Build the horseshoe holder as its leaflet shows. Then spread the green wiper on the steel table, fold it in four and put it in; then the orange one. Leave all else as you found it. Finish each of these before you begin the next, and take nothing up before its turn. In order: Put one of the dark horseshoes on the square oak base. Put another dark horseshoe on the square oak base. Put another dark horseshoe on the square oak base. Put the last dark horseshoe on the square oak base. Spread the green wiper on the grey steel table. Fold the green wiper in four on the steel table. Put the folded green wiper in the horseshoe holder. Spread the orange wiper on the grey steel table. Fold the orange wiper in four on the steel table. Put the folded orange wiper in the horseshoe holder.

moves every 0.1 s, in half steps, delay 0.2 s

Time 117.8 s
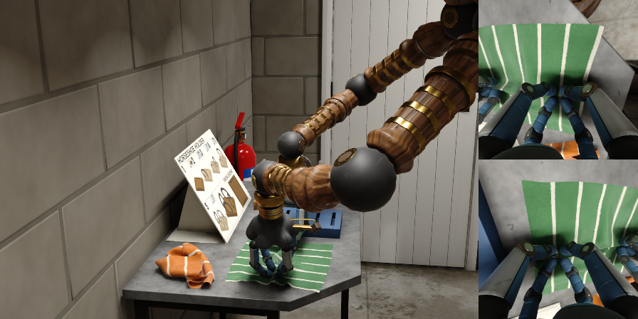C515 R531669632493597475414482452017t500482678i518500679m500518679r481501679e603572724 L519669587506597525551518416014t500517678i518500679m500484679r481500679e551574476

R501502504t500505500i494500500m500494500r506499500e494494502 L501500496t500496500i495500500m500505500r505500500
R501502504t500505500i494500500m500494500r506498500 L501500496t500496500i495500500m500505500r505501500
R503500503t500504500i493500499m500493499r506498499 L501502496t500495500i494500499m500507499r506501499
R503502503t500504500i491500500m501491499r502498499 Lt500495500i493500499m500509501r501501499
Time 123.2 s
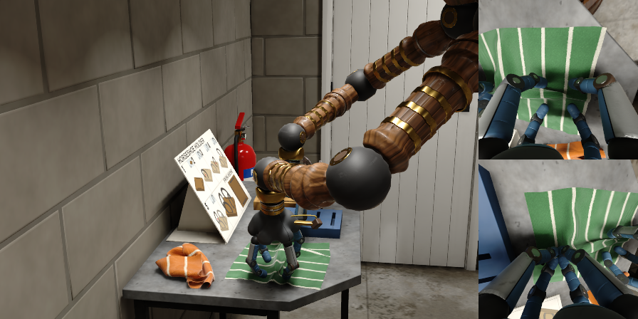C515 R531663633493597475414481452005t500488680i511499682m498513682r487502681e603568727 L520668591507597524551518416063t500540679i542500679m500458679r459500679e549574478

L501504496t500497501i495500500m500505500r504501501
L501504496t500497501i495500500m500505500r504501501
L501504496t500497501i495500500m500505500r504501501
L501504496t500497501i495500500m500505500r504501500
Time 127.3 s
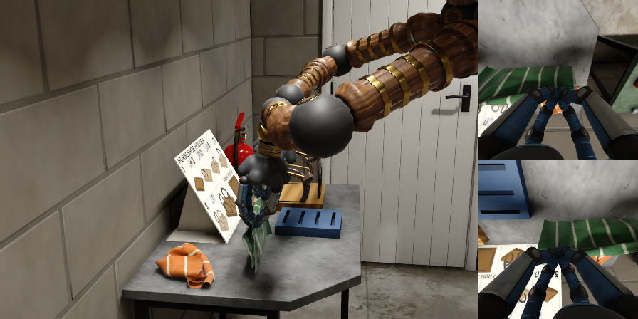C515 R512631637471595507418479446004t500489680i511499682m498513682r487503681e582546723 L505633589476597506551518416006t500512679i510502679m501486679r487497679e534552483

R463510510505498520500t500508496i485502492m502485492r513498493e498508494 L453506512507498525500m499519489
R473520507503498514500t500510495i483502491m502483491r515498492 L467522507504498518500
R486514503503500508500t500511494i481502490m502481489r517498491 L484518503503500509500
R498504501501500504500t500512493i479502488m502479488r519498489 L496506501501500504500
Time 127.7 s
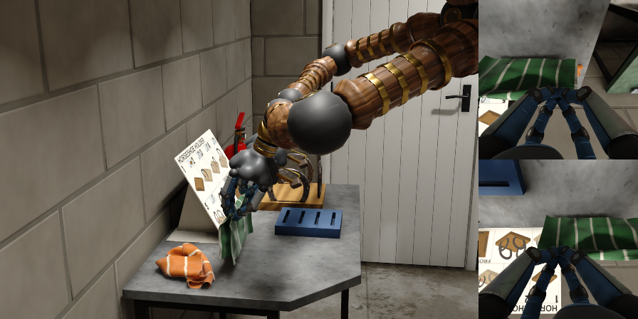C515 R502631640456589509423468444004t500489680i511498683m498513682r487502681e582546723 L492631592456590509547532418006t500512679i510502679m501486679r487497679e533551483

Rt500511494i480502490m502481489r517497491 Lt500488493i484498490m499516490r517503490
Rt500508496i484501493m502485492r513497493 Lt500492496i489498494m500511494r511503494
Lt500493496i491498495m500509495r510503495
hold
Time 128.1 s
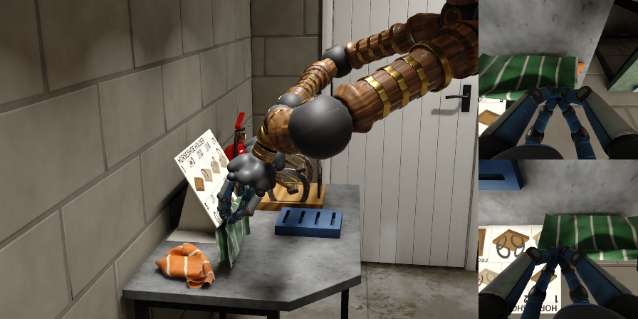C515 R501632640454588510424467444004t500489680i510499683m498513682r487503681e582547722 L491632592454588510547533418006t500512679i510502679m500486679r487497679e534553483

Rt500509495 Lr510503495
hold
hold
hold
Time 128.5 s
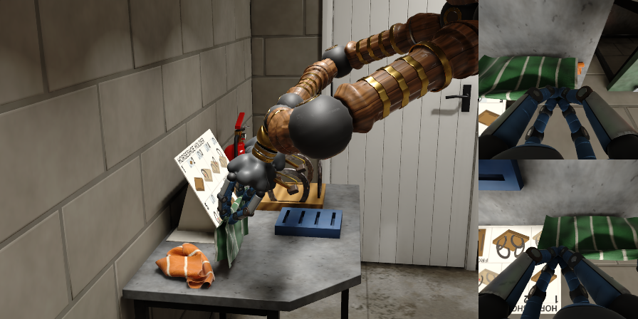C515 R501633640454588510424467444005t500489680i510498683m498513682r487502681e582547722 L491632592454588510547533418007t500512679i510502679m501486679r487497679e534553483

hold
R502498499
hold
hold
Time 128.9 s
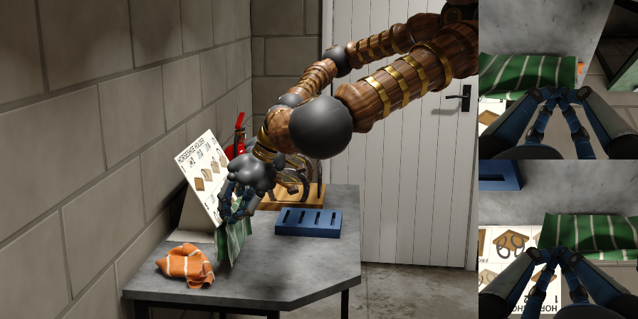C515 R501632640454588510424467444005t500489680i510498683m498513682r487503681e582547722 L491632592454588510547533418007t500512679i510502679m501486679r487497679e534553483

hold
hold
hold
hold
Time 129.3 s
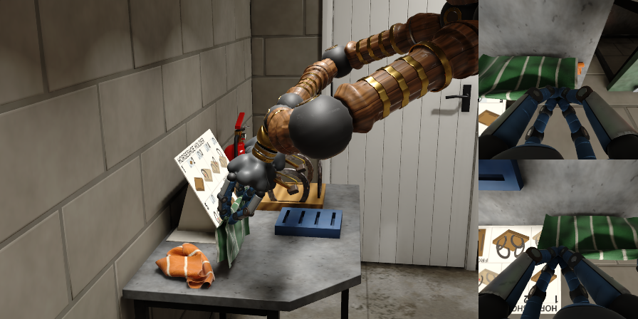C515 R501632640454588510424467444005t500489680i510498683m498513682r487503681e582547722 L491632592454588510547533418007t500512679i510502679m501486679r487497679e534553483

hold
hold
hold
hold
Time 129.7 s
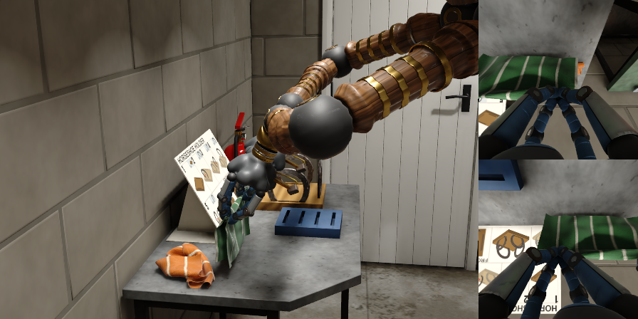C515 R501632640454588510424467444005t500489680i510498683m498513682r487503681e582547722 L491632592454588510547533418007t500512679i510502679m501486679r487497679e534553483

hold
R502514499502496499500 L502512499498504501500
R508528497504492499500 L508528497496508501500
R532534493503492497500 L532534493496508499500
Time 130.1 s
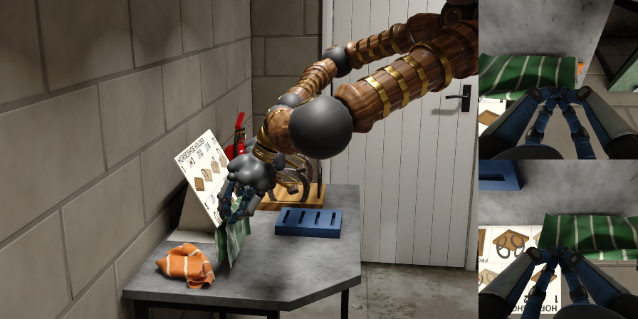C515 R501633640454588510424467443005t500489680i510498683m498513682r487503681e582547722 L491633592454588510546533418007t500512679i510502679m501486679r487497679e534553483

R557532489502494495500e509514501 L557532489497506497500e510516492
R573528486501498496500e511516502 L573530484498502494500e513518489
R576528482498500494500 L577530484497500492500e514522491
R575536483497500492500 L573536486497500492500e516526492
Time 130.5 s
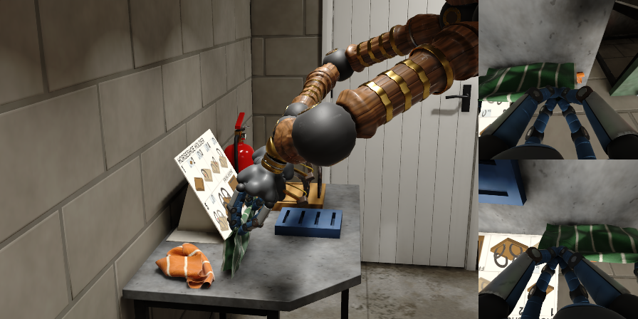C515 R509640638456589509427470439005t500489680i510498683m498513682r487503681e584550722 L499640591456589510542530415007t500512679i510502679m501486679r487497679e536555482

R569544485499500492500 L569544485497500492500e517528494
R563552487499500492500 L563552487497500492500e518530496
R559558488499500492500 L559558488497500492500e518534498
R556558489499500492500 L555558488499500492500e519532500
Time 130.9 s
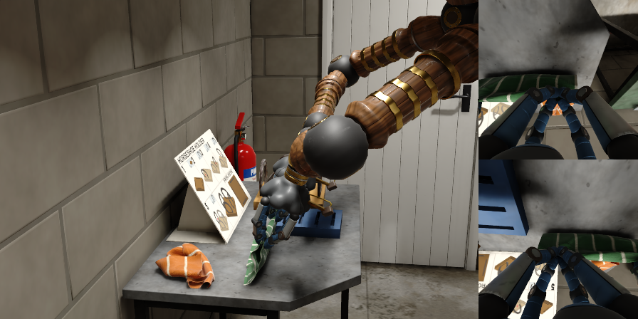C515 R525649635460591508425473439005t500489680i510498683m498513682r487503681e588556723 L515649587461591508544527414007t500512679i510502679m501486679r487497679e540561480

R553558488499500492500 L551558489499500492500e519530500
R547550490497500492500i483502491m502483491r514497492 L549550490497500492500e516526503
R543542490497500492500i484502492m502484491r513497493 L544542491497500492500e513522502
R533530493 L533530493e511516501
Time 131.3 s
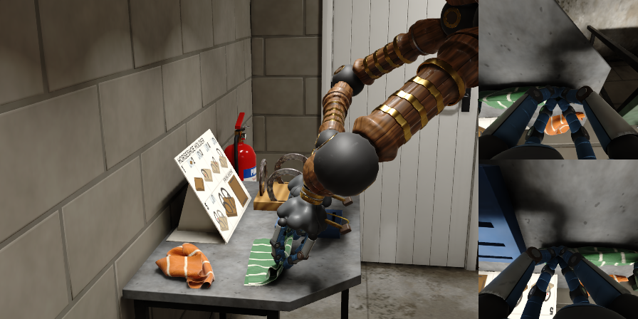C515 R537663632466594507424477440005t500489680i510498683m498513682r487503681e591564721 L527663585466594507545523414007t500512679i510502679m501486679r487497679e544568479

R526520495499500496500 L525520493499500496500
R514510497 L514510497
Ri484501492m503483491r514497492
Rt500511494i482501490m503481489r516497491 Lt500491496i489498494m500512494r511503494
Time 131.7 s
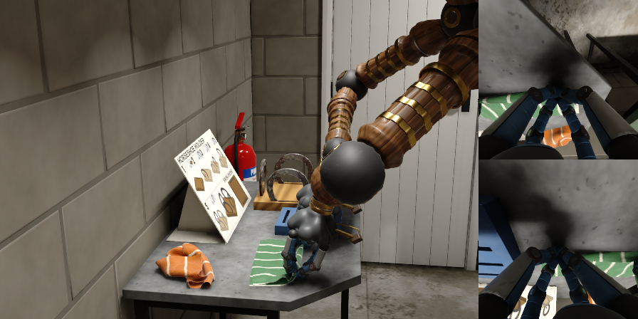C515 R543668631469595506423479440005t500489680i509499683m497513682r487503681e594568721 L533669583469595507546521414007t500512679i510502679m500486679r487497679e547572479

Rt500512493i481501489m503479488r518497490 Lt500490495i487498493m500514493r513503493
Ri480501489 L502500499i487498492m500514492r514503492
R506504500t500502497i492501494m503491493r507497494 L506500498t500500497i498499496m500504496r504503496
R510502499t500483500i515501498m503518500r484497500 L510498499t500515500i518499500m500486499r485503499
R514502497t500475499i526501497m503528497r471498501 L512496498t500527500i536499503m500473500r472503500
R512498498t500474500i534501497m502529498r470499499 L512496498t500527501i531499501m500472501r470502501
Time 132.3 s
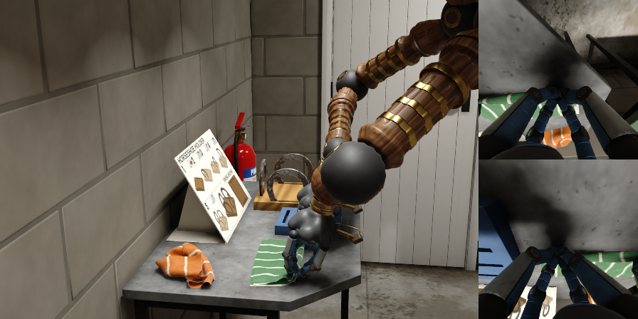C515 R544668631469595506423479440005t500488680i509499683m497513682r487502681e594568721 L534669583469595507546521414007t500512679i510501679m500486679r487497679e547572479

R512496498t500481500i527500498r481500499 L513496495t500523500r481501501
R510494499t500482500i521500499m500508500 L511496496t500516500i514500500m500492500
R502476499t500485500i515500499 L500478500t500513500i510500500r498500500
R492454503t500489500i507500500 L490456501i507500501
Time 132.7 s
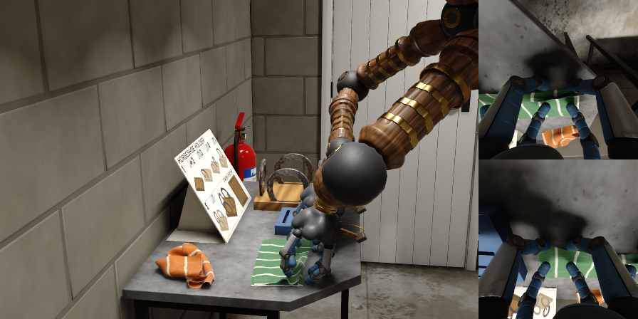C515 R546668630469595506423479440057t500464678i537500678m500540678r460500679e595568721 L536668583469595506546521414060t500539678i538500678m500459678r459500679e548573479

R485430505t500502501i497500501 L484430501t500498499i496500499m500505498r505500498e481466494
R483414506502498499500t500507501i494500502 L483414499500502500500t500489498i485500497m500512496r512500496e474454492
R492408509502482495500i494500501 L490408495496518495500t500498501i497500501m500499501r499500501e466432488
R503410514504466488500 L497410486490534491500t500499502i501500501r495500502e461412484
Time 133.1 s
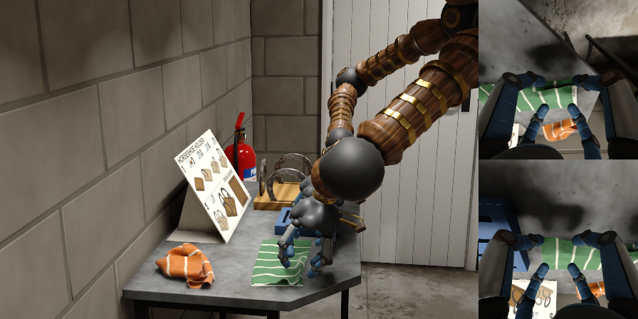C515 R545659631469595506423479440073t500450678i549500678m500543679r457500679e594564723 L534659583469595507546521414073t500550678i547500678m500458678r458500678e546569478

R510412518505456484500 L504412480490544489500t500503502i503500502m500495502r494500502e464400483
R517412518504452482500 L509412478489548487500t500496499i494500498m500506498r505500498e468394481
R518410517505452484500 L511410475487550486500t500498500i501500500m500499500r499500500
R520412516507450483500 L511410475487550486500t500497499i498500499m500502499r502500499
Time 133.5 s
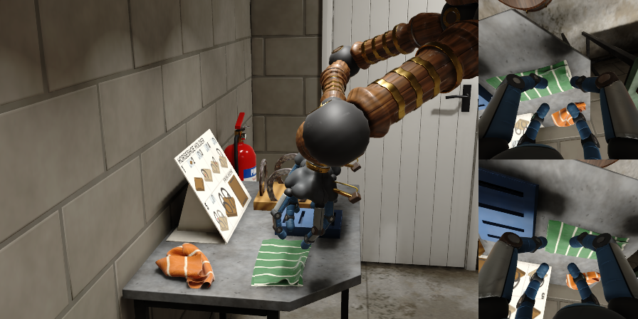C515 R545639634476597503437486424066t500457679i543500679m500543679r457500679e589545729 L533639580476597508527514405068t500546679i542500679m500458679r459500679e538551474

R520412516506450481500 L509412478489548485500t500499500i504500501m500495501r496500501
R518412517504450482500e498398507 L509412478489548485500t500499501m500497501
R517412518504452482500 L509412478487550487500t500500501
R518414517505454484500 L509414478487548487500
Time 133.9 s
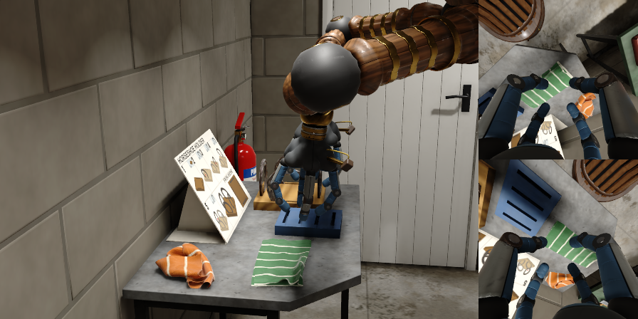C515 R549620637488599500468496405066t500457679i543500679m500543679r457500679e587522733 L536620575489599505491504401063t500543678i540500678m500460678r460500678e534528470

R515430514506462485500 L509430482490538489500
R511450509504472488500 L506450487493528492500
R505474502502484493500 L504474492496516495500
hold
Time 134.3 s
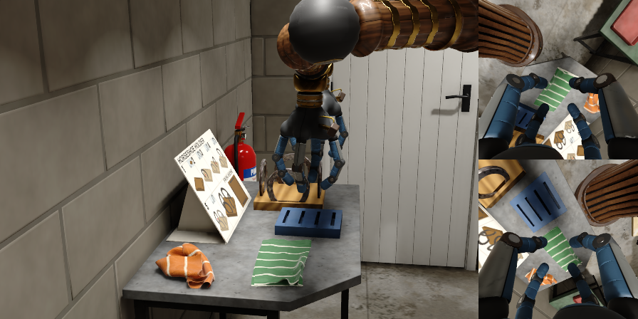C515 R553602641499600502502502400066t500457679i543500679m500543679r457500679e588503734 L538602570498600499458498409065t500543679i542500678m500458679r458500678e533510469

hold
hold
R490518489499512503500t500497500i503500500m500503500r497500500e487512492 L502496495
R475538475496524508500t500492500i508500500m500509500r491500500e475530483 L501494489e505490490
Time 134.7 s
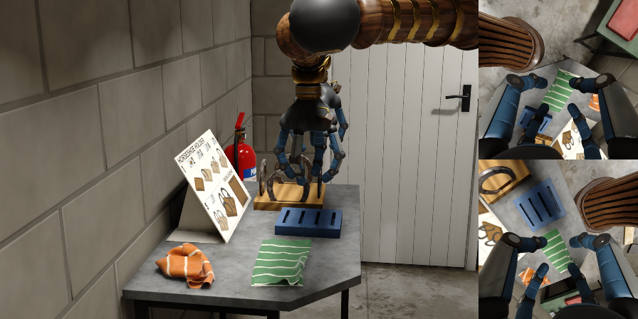C515 R553599642502600503509503400066t500457679i543500679m500543679r457500679e588501733 L538599569500600497451498413065t500543679i542500678m500458679r458500678e533508469

R458554464496534512500t500492500i508500500 L499494485
R448566454496544512500 L499494484
R445574451496548514500 L499494485
R443576450495548516500 L499494485
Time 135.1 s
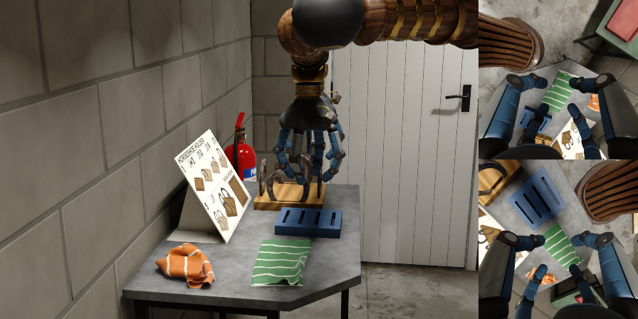C515 R548606637498600501492500400080t500450679i549500679m500549679r450500679e583507730 L538598568500600497452498413065t500543679i542500678m500458679r458500678e534506468

R445574451495546516500e464580455 L499492484
R447574450494546515500e467580452 L500490481
R447574449494548515500e470582449 L499490479
R445574449495548516500e474586443 L499490477
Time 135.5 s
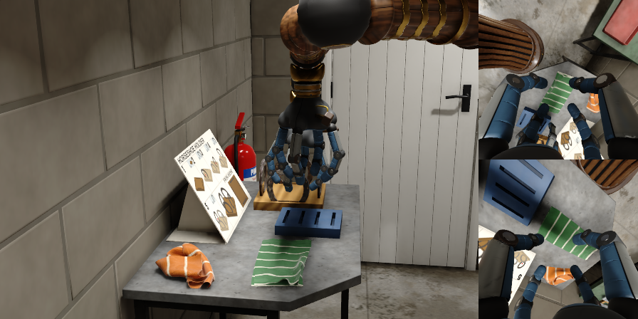C515 R534623626488599500458495410084t500448679i551500679m500552679r448500679e574524721 L537597564500600497452498413065t500543679i542500678m500458679r458500678e537505464

R446576453496548518500e480588441 L498490475
R452580459495546516500e487584443 L499490477
R469580472495528510500e495570455 L497490480
R487578487e503552472 L498490482
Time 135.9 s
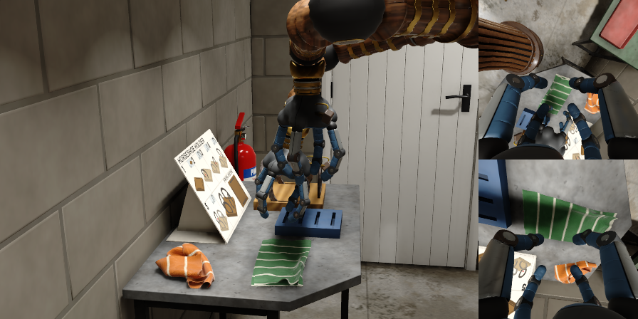C515 R521640615478598503429486431084t500448679i551500679m500552679r448500679e568543708 L536595559500600497452498413065t500543679i542500678m500458679r458500678e540503459

R497572497499502504500e508544480 L499492485
R501564502e509538484 L501492491
R503550501e507528489 L501494491
R503534501 L501494489
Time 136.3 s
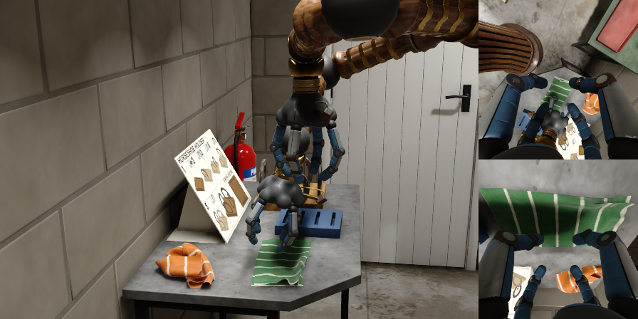C515 R516658611475597505421482441084t500448679i551500679m500552679r448500679e568555701 L535593554500600497452498413065t500543679i542500678m500458679r458500678e544502455

R503520501 L501494489
R503512501 L501494489
R503506501
hold
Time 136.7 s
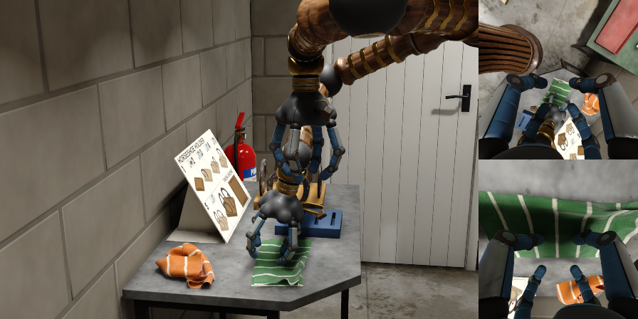C515 R516666611474597505421482441084t500448679i551500679m500552679r448500679e569560699 L535592552500600497452498413065t500543679i542500678m500458679r458500678e546501452

L503498503
hold
hold
L503498501
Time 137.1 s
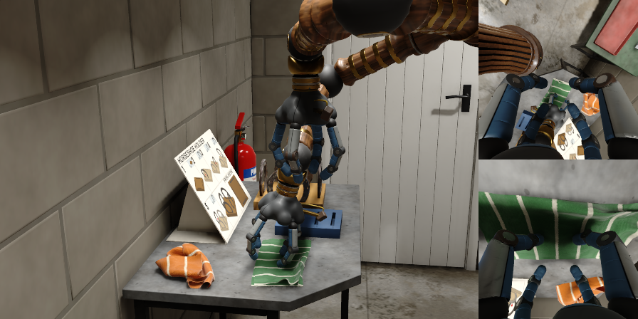C515 R517667611474597504421482441084t500448679i551500679m500552679r448500679e569561699 L535592551500600497452498413065t500543679i542500678m500458679r458500678e547501452

Ri501499500
L501496504
R501498504
hold
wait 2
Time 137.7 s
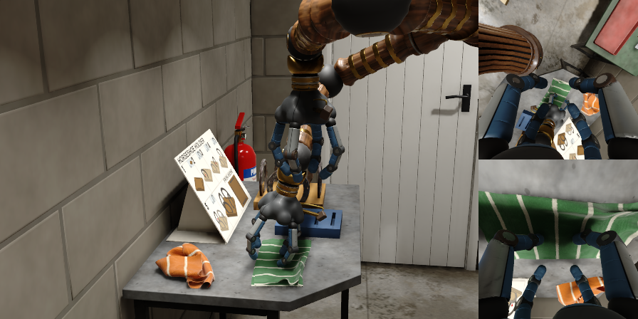C515 R516667611474597504421482441084t500448679i552500679m500552679r448500679e569561699 L534591551500600497452498413065t500543679i542500678m500458679r458500678e546501452

R503502501
R503504501
hold
Ri500500501
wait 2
R504506501t500504500i495500500m500495500r506500500
R508508499
R509508501t500504500i495500500m500495500
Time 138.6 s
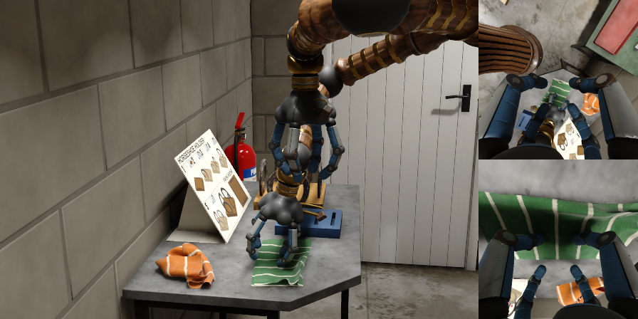C515 R517667611474597504421482441083t500449679i551500679m500552679r448500679e569561699 L534591551500600497452498413065t500543679i542500678m500458679r458500678e546501452

R507506502t500503501i496499501m500495500r506500500
R506506500t500503501i496499501m500495500r505500500
R506506500t500503501i496499501m500495500r506500500
R507506502t500503501i496499500m500495500r506500500
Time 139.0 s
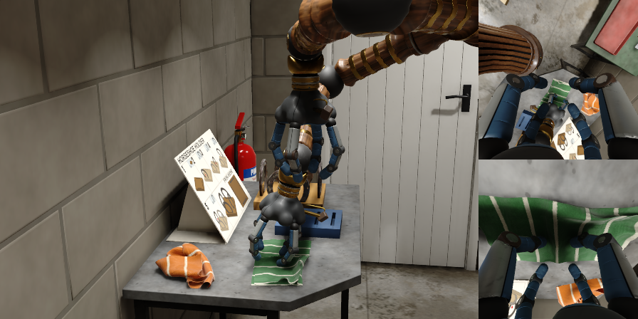C515 R518668611475597504421482441070t500456678i543501678m500545679r455500679e570561699 L534591551500600497452498413065t500543679i542500678m500458679r458500678e546501452

R507506502t500503501i496499500m500495500r506500500
R508506499t500503501i496499501m500495500r506500500
R508506499t500503501i496499501m500495500r506500500
R509506501t500503501i496499501m500495500r506500500
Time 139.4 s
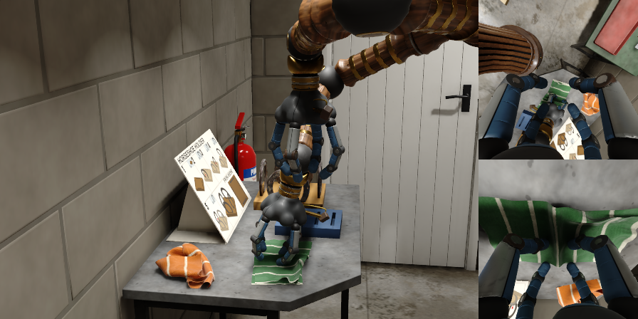C515 R518668611474597505421482441057t500462678i537501678m500539679r462500679e570562699 L534591551500600497452498413065t500543679i542500678m500458679r458500678e546501452

R509506501t500503501i496499500m500495500r506500500
R509506501t500503501i496499500m500495500r506500500
Rt500503501i496499501m500495500r506500500
R507504502t500503501i496499501m500495500r506500500
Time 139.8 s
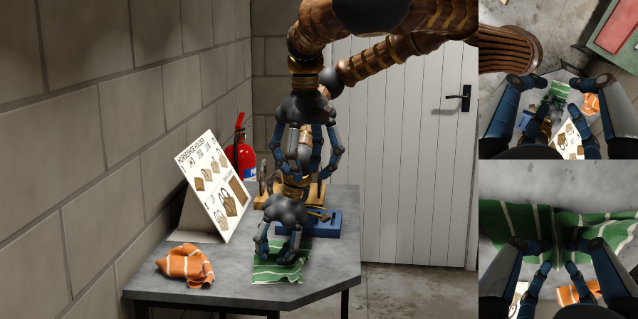C515 R520668611474597504421482441045t500469678i531501678m500534679r469500679e570562699 L534591551500600497452498413065t500543679i542500678m500458679r458500678e546501452

R509506501t500503501i496499501m500494500r506500500
Rt500504500i495499500m500494499r506500499
R507504502t500503501i496499501m500494500r506500500
R507504502t500503501i496499501m500495500r506500500
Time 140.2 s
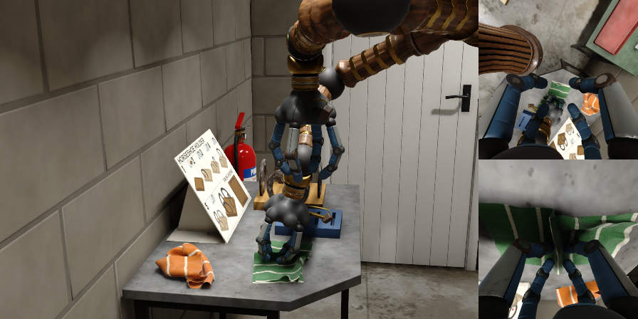C515 R521669610474597504421482441032t500476678i524501678m500527679r476500680e571563699 L534591551500600497452498413065t500543679i542500678m500458679r458500678e546501452

R507504502t500503501i496499501m500495500r506500500
R507504502t500503501i495499500m500494500r506500499
R507504502t500503501i495499500m500494500r506500499
R507504502t500503501i495499501m500494500r506500500
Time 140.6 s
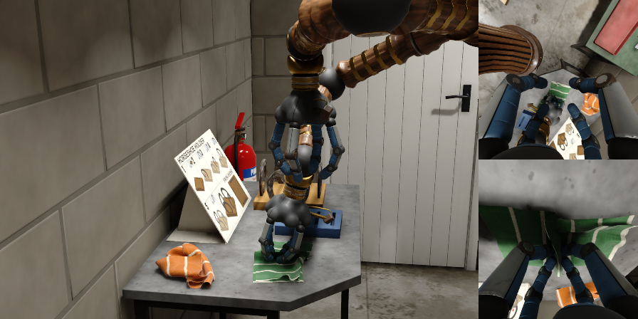C515 R521669610474597504421482441020t500481678i518501679m500521679r483500679e571563699 L534591551500600497452498413065t500543679i542500678m500458679r458500678e546501452

R507504502t500504500i495499500m500494499r506500499
R507506502t500504500i497498500m500493499r508500499
R509506501t500505500i500498499m500492499r509500498e497498497
Rt500499500i500497499m499492499r504500498
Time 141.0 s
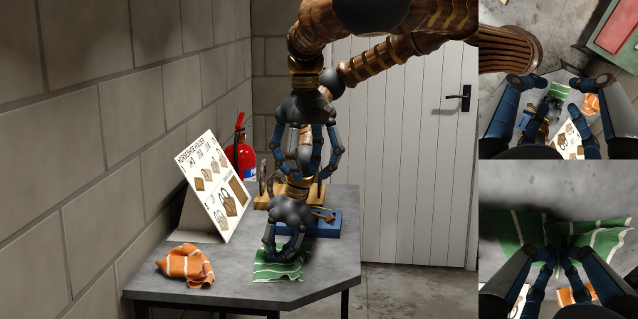C515 R522669610474596504421481441012t500485679i514503680m500517680r485500681e571563699 L534591551500600497452498413065t500543679i542500678m500458679r458500678e546501452

R506508500t500501500i497496499m499495498r506500497
R506508500t500506497i489496495m499488493r514501493
Rt500510495i483496492m499482489r521502489
Rt500513492i479496488m499477486r525502485
